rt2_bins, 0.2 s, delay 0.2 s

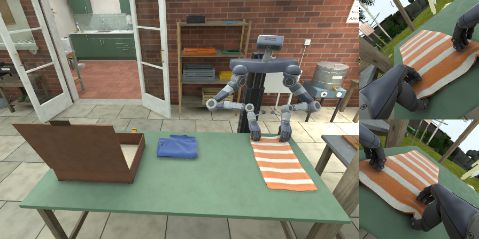R 413 -92 817, 10 12 -99, 99 9 11, 49, tips 14 12 123, 21 76 125, 4 76 125, -13 77 122, -28 78 109. L 415 87 817, 9 -12 -99, -99 12 -10, 48, tips 15 -13 123, 21 -76 125, 4 -76 125, -12 -76 122, -28 -79 109. Base. Camera 1671 -611 1744, -85 -5 -52, -5 100 -2

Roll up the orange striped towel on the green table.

0 128 128 128 128 128 128 225 129 141 124 127 121 126 128 124 127 128 127 128 128 127 128 128 128 128 128 129 128 217 129 112 124 128 136 126 128 132 127 128 128 128 128 128 128 128 128 128
